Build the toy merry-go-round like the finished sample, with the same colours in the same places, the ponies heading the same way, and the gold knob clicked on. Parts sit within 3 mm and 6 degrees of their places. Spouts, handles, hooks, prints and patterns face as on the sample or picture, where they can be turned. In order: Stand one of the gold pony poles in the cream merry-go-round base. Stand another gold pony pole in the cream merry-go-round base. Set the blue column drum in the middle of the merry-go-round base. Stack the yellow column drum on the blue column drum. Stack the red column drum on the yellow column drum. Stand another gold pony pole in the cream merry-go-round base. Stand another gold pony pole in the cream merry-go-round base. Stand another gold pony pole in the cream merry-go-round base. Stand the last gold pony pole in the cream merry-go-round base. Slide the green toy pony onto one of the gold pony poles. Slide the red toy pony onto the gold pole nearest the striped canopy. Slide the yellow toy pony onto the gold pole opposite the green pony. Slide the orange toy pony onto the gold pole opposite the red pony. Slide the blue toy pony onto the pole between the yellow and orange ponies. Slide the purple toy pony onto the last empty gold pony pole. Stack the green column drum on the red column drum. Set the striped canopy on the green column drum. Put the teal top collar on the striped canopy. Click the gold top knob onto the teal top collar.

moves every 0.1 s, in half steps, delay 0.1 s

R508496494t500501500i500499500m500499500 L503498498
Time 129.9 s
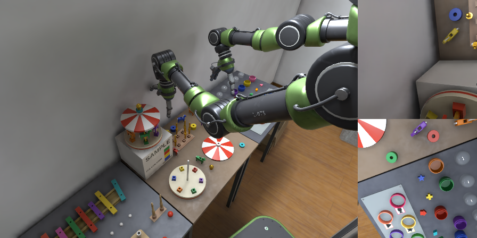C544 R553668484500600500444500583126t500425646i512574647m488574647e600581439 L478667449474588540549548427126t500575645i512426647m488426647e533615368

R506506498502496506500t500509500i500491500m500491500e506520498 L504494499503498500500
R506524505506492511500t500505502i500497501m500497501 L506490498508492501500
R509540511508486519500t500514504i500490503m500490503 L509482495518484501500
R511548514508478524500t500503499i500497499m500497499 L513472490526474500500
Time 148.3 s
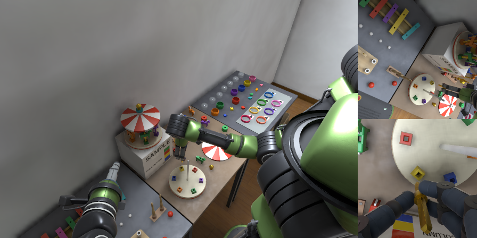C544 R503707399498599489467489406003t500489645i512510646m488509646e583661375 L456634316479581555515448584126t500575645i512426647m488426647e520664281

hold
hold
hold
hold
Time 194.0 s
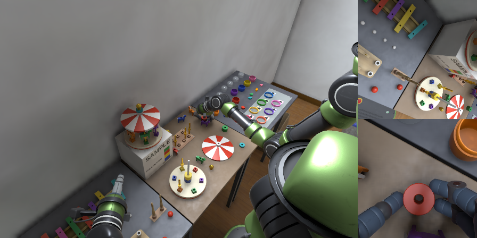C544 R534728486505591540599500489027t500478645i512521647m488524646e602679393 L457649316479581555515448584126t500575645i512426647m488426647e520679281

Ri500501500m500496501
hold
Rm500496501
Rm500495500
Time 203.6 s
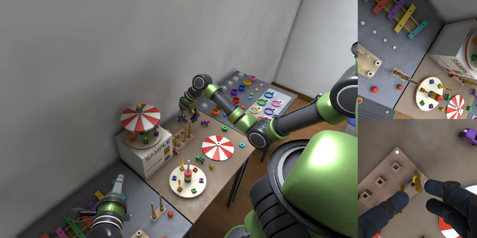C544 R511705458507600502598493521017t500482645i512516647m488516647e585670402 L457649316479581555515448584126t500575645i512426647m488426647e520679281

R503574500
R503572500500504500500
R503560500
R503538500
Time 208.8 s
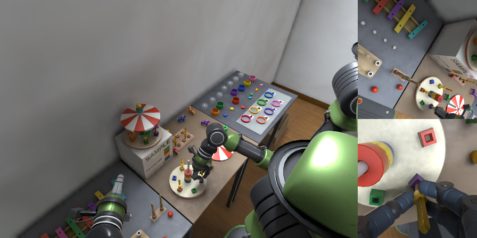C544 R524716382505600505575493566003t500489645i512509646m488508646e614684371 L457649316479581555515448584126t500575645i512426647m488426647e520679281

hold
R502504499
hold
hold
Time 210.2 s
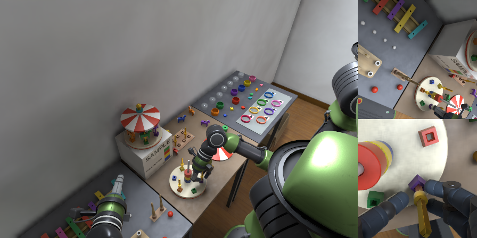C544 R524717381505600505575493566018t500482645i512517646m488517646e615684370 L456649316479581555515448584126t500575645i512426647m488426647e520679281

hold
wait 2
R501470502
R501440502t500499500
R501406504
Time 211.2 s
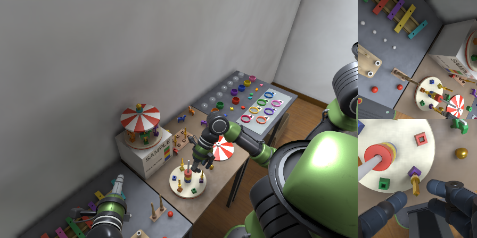C544 R523697385506600503576493565021t500480646i512518646m488518646e606682373 L456649316479581555515448584126t500575645i512426647m488426647e520679281

R485438628492512493500
R476460652494512495500
R471476664496512495500t500501500
R464490669499512498500t500504498i500498499m500498499
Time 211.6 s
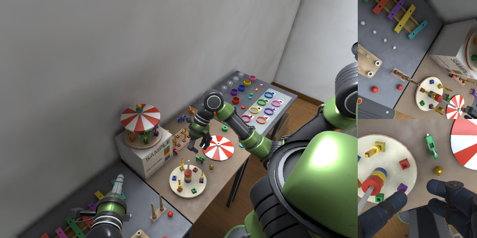C544 R521690403509600499579494561021t500480646i512518646m488518646e596680380 L456649316479581555515448584126t500575645i512426647m488426647e520679281

R459500669502512499500t500502500i500498500m500498500
R452514664504512502500t500503499
R447528657507512502500t500505498i500496499m500496499
R449548640509510505500t500499500i500500501m500500501
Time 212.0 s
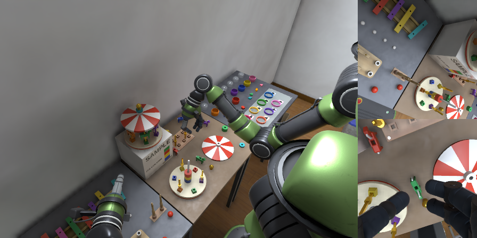C544 R513691432510599498583493555015t500484645i512516646m488516646e584672396 L456649316479581555515448584126t500575645i512426647m488426647e520679281

R455564616511510507500t500498501
R468572580511508507500i500501501m500502501
R481570548509508505500
R492552522
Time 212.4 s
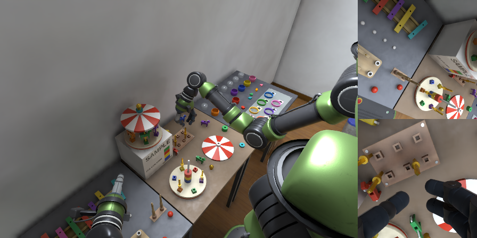C544 R507700447507600501586493551018t500482645i512517647m488517647e581669402 L456649317479581554515448584126t500575645i512426647m488426647e520679281

hold
hold
hold
hold
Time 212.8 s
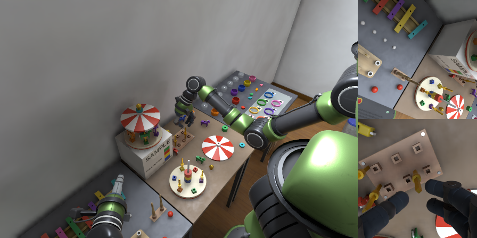C544 R506705449507600503587493549018t500482645i512517647m488517647e582669402 L457649316479581555515448584126t500575645i512426647m488426647e520679281

hold
R502516499501506502500
R503536498500512503500
R503560498500512503500
R503574500
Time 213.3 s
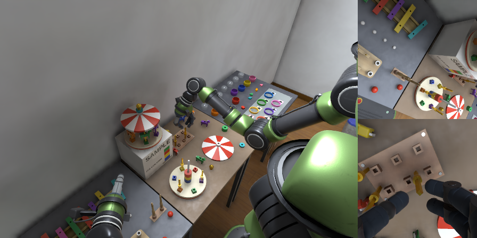C544 R506707449506600503588493547018t500482645i512517647m488517647e582670401 L456649316479581555515448584126t500575645i512426647m488426647e520679281

R503570500500504500500
R503560500
R502536499
R502518499
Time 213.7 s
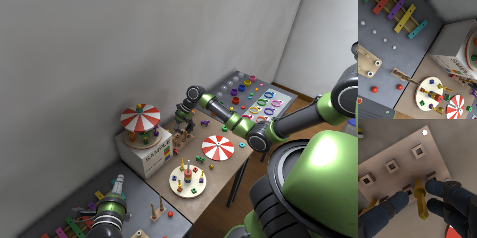C544 R506718449506600503590493544018t500482645i512517647m488517647e584671400 L457649317479581554515448584126t500575645i512426647m488426647e520679281

hold
Rt500504500i500495500m500495500
Rt500505500i500494500m500494500
Rt500505500
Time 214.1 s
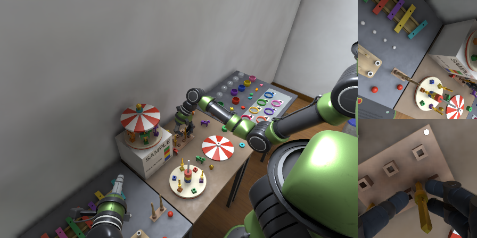C544 R506720449506600503590493544015t500484646i512515647m488515647e584671399 L457649316479581555515448584126t500575645i512426647m488426647e520679281

Rt500505500i500494500m500494500
Rt500505500i500494500m500494500
Rt500501500i500494500m500494500
Rt500503499i500497499m500497499
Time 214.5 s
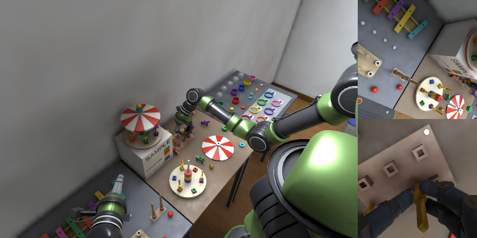C544 R506720449506600503590493544006t500488646i512510648m488510647e584671399 L456649316479581555515448584126t500575645i512426647m488426647e520679281

Rt500506497i500495497m500496497
Rt500510495i500494496m500495496
hold
Rt500509496i500493497m500494497
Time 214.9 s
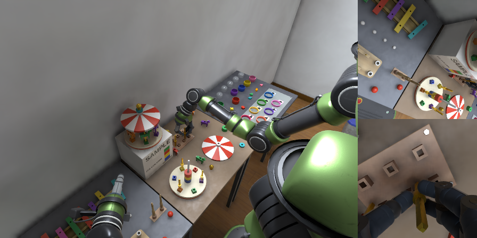C544 R506720449506600503590493544004t500488645i512509647m488509647e584671399 L456649316479581554515448584126t500575645i512426647m488426647e520679281

Rt500508497m500493498
Ri500492497
hold
hold
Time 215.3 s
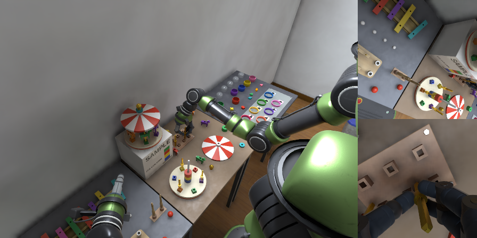C544 R506720449506600503590493544003t500489645i512509647m488509647e584671399 L457649316479581555515448584126t500575645i512426647m488426647e520679281

R503484500
R503470498
R504458489500504500500
R506454475502508499500
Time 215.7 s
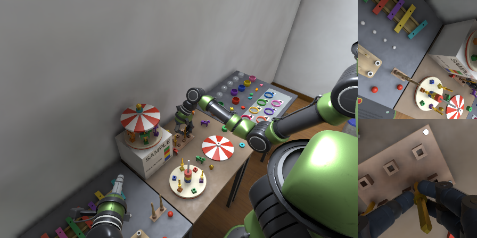C544 R506719449506600503590493544003t500489645i512509647m488509647e584671399 L456649317479581554515448584126t500575645i512426647m488426647e520679281

R510456441500512497500
R516462407502514496500
R524472375502516496500
R530478356502516496500
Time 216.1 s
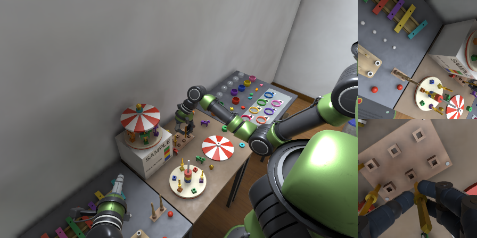C544 R507712442507600503592492539003t500489645i512509647m488509647e586673395 L456649317479581554515448584126t500575645i512426647m488426647e520679281

R534482347502518499500
R537486345502518499500
R538492349500520500500
R539498361500520500500
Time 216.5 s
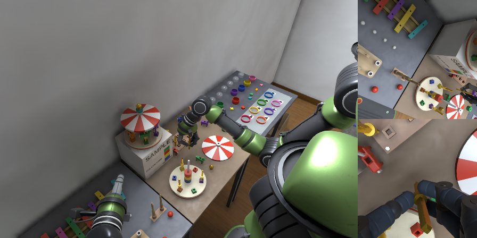C544 R511709418509600504595490530003t500489645i512509647m488509647e595679383 L457649316479581555515448584126t500575645i512426647m488426647e520679281

R533508389498520501500
R525514418498518501500
R516514452
R509510475
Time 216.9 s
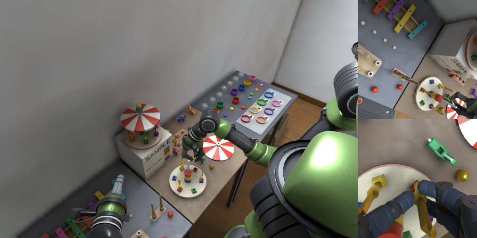C544 R516710399509600503598491520003t500489645i512509647m488509647e605682374 L457649316479581555515448584126t500575645i512426647m488426647e520679281

hold
hold
hold
hold
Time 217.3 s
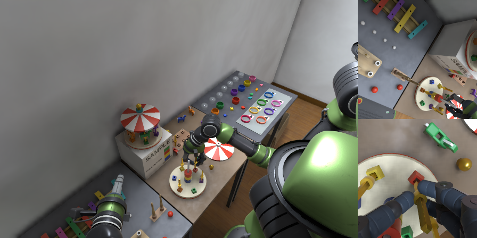C544 R517711396509600503598491517003t500489645i512509647m488509647e607683373 L456649316479581555515448584126t500575645i512426647m488426647e520679281

R503502500498504501500
R504508502498506501500
R504514502
R503518500
R503520500
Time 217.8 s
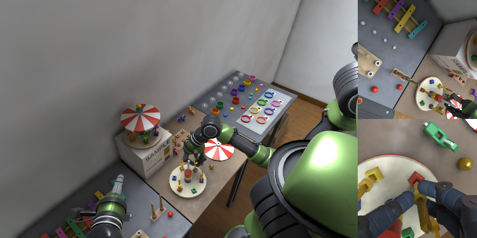C544 R517712396509600502598491515003t500489645i512509647m488509647e608683373 L456649316479581555515448584126t500575645i512426647m488426647e520679281

R503522500
R504522499
R504520499
hold
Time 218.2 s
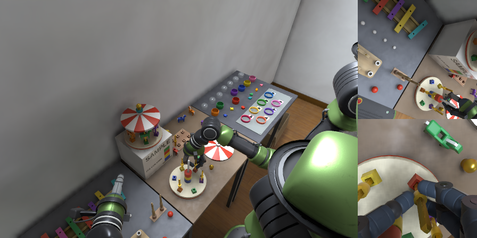C544 R517716396509600502599491515003t500489645i512509647m488509647e609683373 L456649316479581555515448584126t500575645i512426647m488426647e520679281

R503508500
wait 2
Rt500504499i500496499m500496499
Rt500499500i500500501m500499500
Rt500498500i500502500m500502500
Rt500497500i500503500m500503500
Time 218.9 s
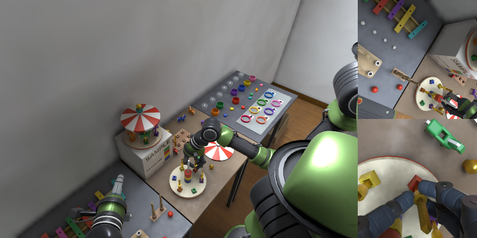C544 R517717396509600502599491515005t500488645i512510647m488509647e609683373 L456649316479581555515448584126t500575645i512426647m488426647e520679281

Rt500496500i500504500m500504500
Rt500493500i500508500m500509500
Rt500495500
Rm500505499
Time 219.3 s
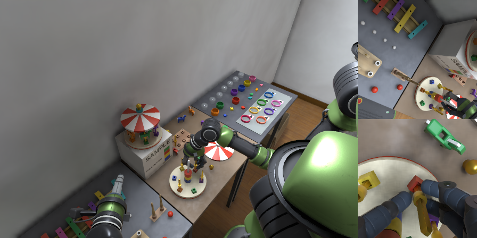C544 R517717396509600502599491515012t500484645i512513647m488513647e609683373 L456649316479581555515448584126t500575645i512426647m488426647e520679281

Rm500502500
hold
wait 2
R502476499
R502452499
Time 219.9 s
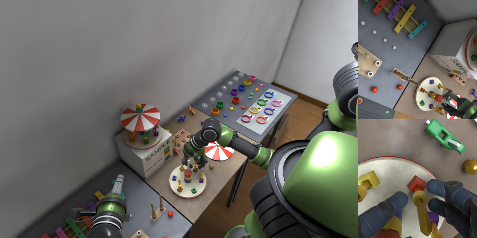C544 R517717396509600502599491515021t500481645i512518647m488519647e609683372 L456649316479581555515448584126t500575645i512426647m488426647e520679281

R500424500
R501412502497500500500
R501416514488502501500
R499430531478504502500
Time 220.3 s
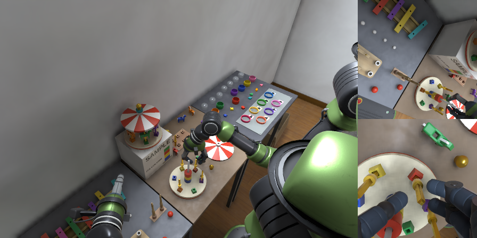C544 R517706396508600501599491515021t500481645i512518647m488519647e606683373 L456649316479581555515448584126t500575645i512426647m488426647e520679281

R495448565471508502500
R486464597466510501500
R470480622467512503500
R457492634471512502500
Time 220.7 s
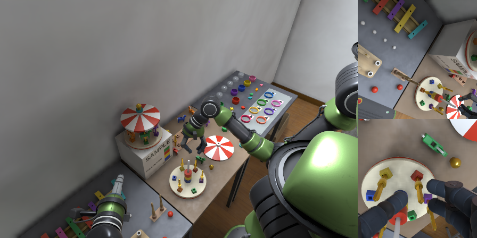C544 R516698406507599485599494512021t500481645i512518647m488519647e599681379 L456649316479581555515448584126t500575645i512426647m488426647e520679281

R439504631481510502500
R426514620492510499500
R416522601500510497500
R414526582508510497500
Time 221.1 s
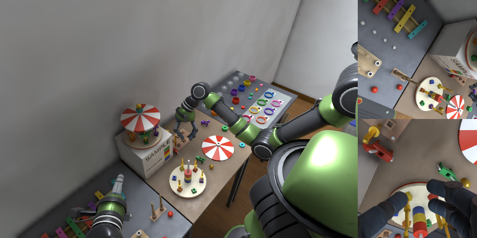C544 R504700428506596474600495506021t500481645i512518647m488519647e584673395 L456649317479581554515448584126t500575645i512426647m488426647e520679281

R426530558513510497500
R444530539516508498500
R466524519514506499500
hold
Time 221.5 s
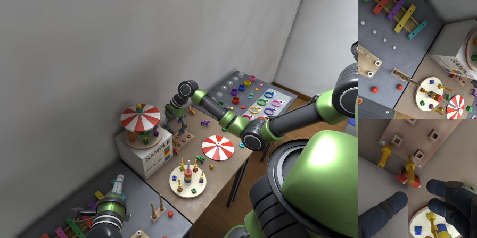C544 R494704436507598480600493501021t500481645i512518647m488519647e577668399 L456649317479581554515448584126t500575645i512426647m488426647e520679281

hold
hold
hold
hold
R503520500
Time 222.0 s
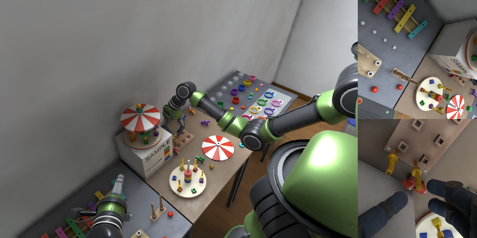C544 R493705436507598482600493500021t500481645i512518647m488519647e577668399 L457649316479581555515448584126t500575645i512426647m488426647e520679281

R503542500
R503564500
R501572502
R503566500501500502500
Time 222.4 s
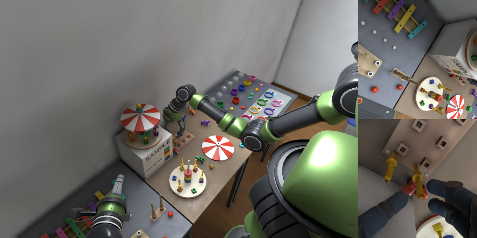C544 R493712436507598482600493500021t500481645i512518647m488519647e578668398 L456649316479581555515448584126t500575645i512426647m488426647e520679281

R503552500
R503532500
hold
hold
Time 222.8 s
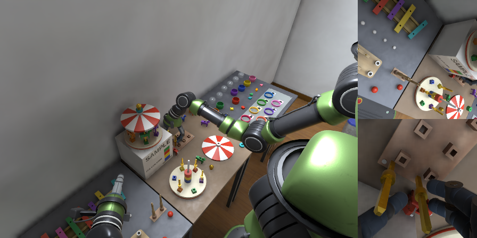C544 R493720436507598482600493500021t500481645i512518647m488519647e578669398 L456649316479581555515448584126t500575645i512426647m488426647e520679281

Rt500503501i500495500m500495500
R502500499t500504501i500494500
Rm500494500
Rt500506500i500494500m500494500
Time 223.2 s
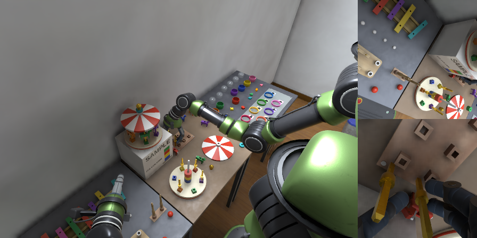C544 R493720436507598483600493500016t500483646i512516647m488516647e578669398 L456649316479581555515448584126t500575645i512426647m488426647e520679281

Rt500506500i500494500m500494500
Rt500506500i500494500m500494500
Rt500501499i500498499m500494499
Rt500504498i500496498m500497498
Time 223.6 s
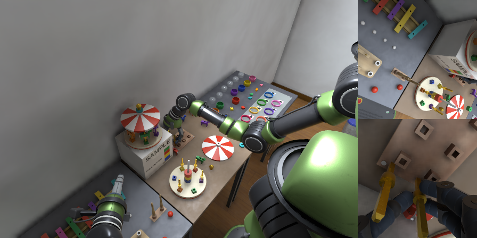C544 R493720436506598483600493500006t500488646i512511648m488510647e578669397 L456649316479581555515448584126t500575645i512426647m488426647e520679281

Rt500508496i500494497m500496497
Rt500510496i500494497m500496497
Rt500508497i500495498m500496498
hold
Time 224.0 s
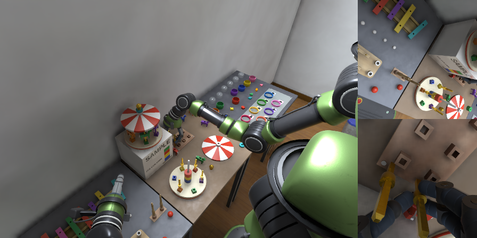C544 R493720436507598483600493500004t500489645i512510647m488510646e578669397 L456649316479581555515448584126t500575645i512426647m488426647e520679281

Ri500494498
hold
hold
R503482500i500493497m500495498
R503466500500498500500
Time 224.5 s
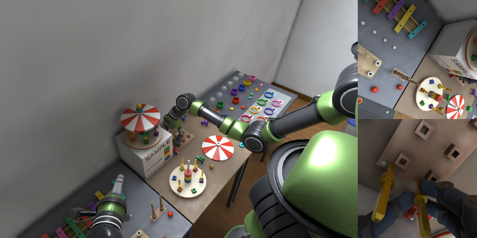C544 R493720436507598483600493500004t500489645i512510647m488510646e578669397 L456649316479581555515448584126t500575645i512426647m488426647e520679281

R504454499505488504500
R509450498511472507500t500507497
R518450497521452514500
R529450495529434521500t500508497i500493497m500494498
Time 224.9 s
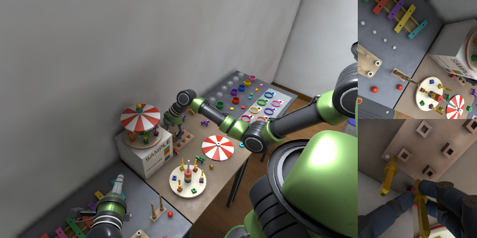C544 R493714436506599486600495508004t500489645i512510647m488510646e579669397 L456649316479581555515448584126t500575645i512426647m488426647e520679281

R542452493535424526500
R554454491540418529500i500492497
R564458491544418534500
R570462489547418537500
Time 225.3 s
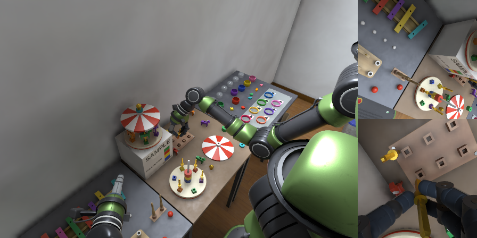C544 R499707436493600506588503547003t500489645i512510647m488509646e585674393 L456649316479581555515448584126t500575645i512426647m488426647e520679281

R573466486549420538500
R573468484552420538500
R572470482555422538500
R568472480556424540500
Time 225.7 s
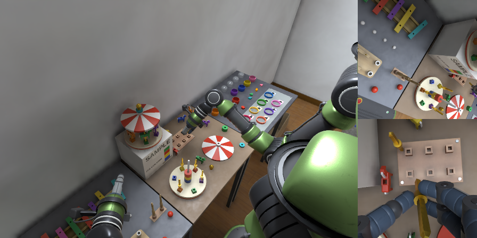C544 R510701434466591524559501580003t500489645i512510647m488509646e600680385 L457649316479581555515448584126t500575645i512426647m488426647e520679281

R563472477558428539500
R556474474561428539500
R548472470562430538500
R540472469567430537500
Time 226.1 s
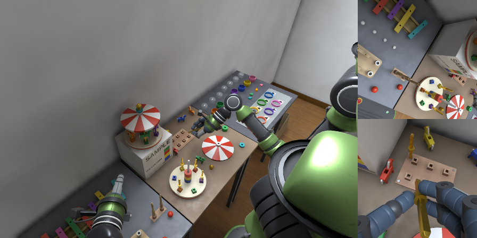C544 R519697431438572531525481595003t500489645i512510647m488509646e614683375 L457649316479581555515448584126t500575645i512426647m488426647e520679281

R528470468568432536500
R519470465570432532500
R509470463572434530500
R502468460574434526500
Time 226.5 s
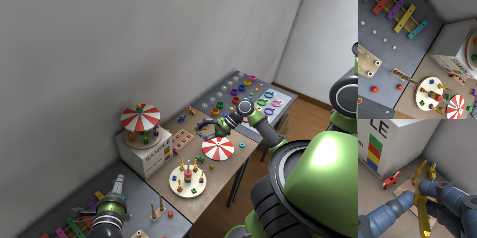C544 R522692426416547525497449586003t500489645i512510647m488509646e623684366 L457649316479581555515448584126t500575645i512426647m488426647e520679281

R492468461574434524500
R485468458574434521500
R475468458575434518500
R468468456577434514500
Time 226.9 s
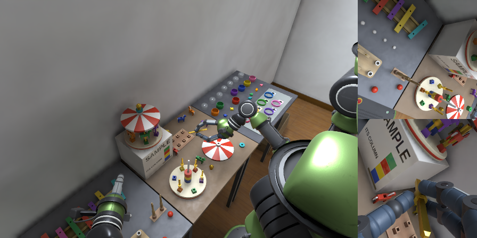C544 R520686419405529508480419555003t500489645i512510647m488509646e625683364 L457649316479581555515448584126t500575645i512426647m488426647e520679281

R463470455577432511500
R459472453576432507500
R454478454576432504500
R452482454576434500500
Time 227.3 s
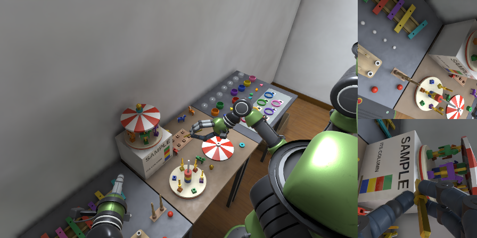C544 R514682412405525483473404508003t500489645i512510647m488509646e622684367 L457649317479581554515448584126t500575645i512426647m488426647e520679281

R449488454576432497500
R448494452575432492500
R449504451577432488500
R449514451575434485500
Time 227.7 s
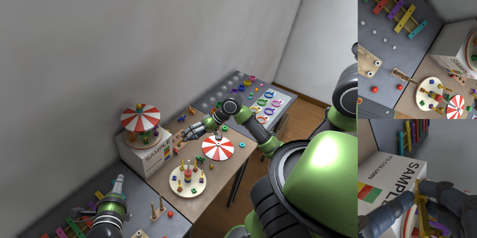C544 R506680404416538462478411460003t500489645i512510647m488509646e614683374 L457649317479581554515448584126t500575645i512426647m488426647e520679281

R452528451575434482500
R455540452574434478500
R460554452573434474500
R466566453571434470500
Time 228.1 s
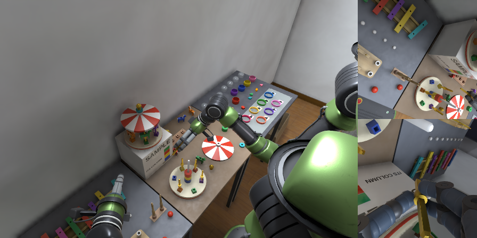C544 R498687395440567456494442419003t500489645i512510647m488509646e601681377 L456649316479581554515448584126t500575645i512426647m488426647e520679281

R472580454570434466500
R478588456570436463500
R485590461566440461500
R491584469562444462500
